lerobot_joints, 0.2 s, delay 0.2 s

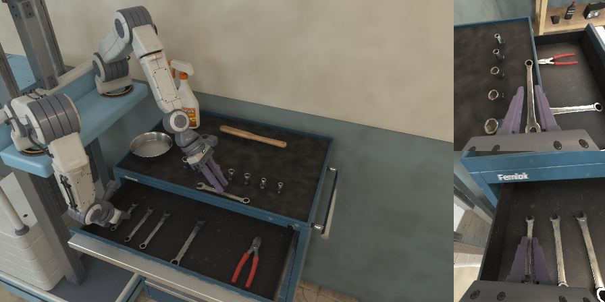R joints 27 60 131 68 34 -3, 510 -162 869, -9 62 -78, 99 -3 -14, 9. L joints -29 45 104 85 -16 119, 806 -34 998, 59 -2 -81, -3 -100 0, 23. Torso joints 818. Camera 1115 -755 1742, -30 73 -61, 93 38 0
{"right_j1.pos": 27.1, "right_j2.pos": 60.1, "right_j3.pos": 130.7, "right_j4.pos": 67.7, "right_j5.pos": 33.8, "right_j6.pos": -3.0, "right_grip.pos": 12, "left_j1.pos": -29.2, "left_j2.pos": 45.0, "left_j3.pos": 103.7, "left_j4.pos": 84.6, "left_j5.pos": -15.6, "left_j6.pos": 118.5, "left_grip.pos": 29, "t1.pos": 817.8}

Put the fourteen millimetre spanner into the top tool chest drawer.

{"right_j1.pos": 27.2, "right_j2.pos": 58.1, "right_j3.pos": 132.1, "right_j4.pos": 68.1, "right_j5.pos": 34.0, "right_j6.pos": -3.8, "right_grip.pos": 32, "left_j1.pos": -29.0, "left_j2.pos": 46.1, "left_j3.pos": 103.9, "left_j4.pos": 79.5, "left_j5.pos": -15.7, "left_j6.pos": 123.6, "left_grip.pos": 29, "t1.pos": 817.8}
